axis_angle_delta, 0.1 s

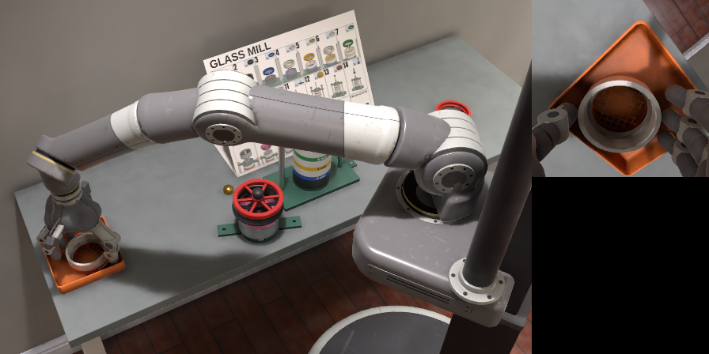R 724 271 43, 0 0 -100, 98 18 0, 98, tips 0 -62 176, 30 59 178, 0 59 178, -30 59 178. Base. Camera -72 879 1235, 33 -60 -73, -88 -47 -2

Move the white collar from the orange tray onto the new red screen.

position: 0.0 0.0 0.1; gripper: 7.5; thumb: 0.0 1.3 0.0; index: 0.0 -1.2 0.0; middle: 0.0 -1.2 0.0; ring: 0.0 -1.2 0.0
base: 0.0 0.0 0.0
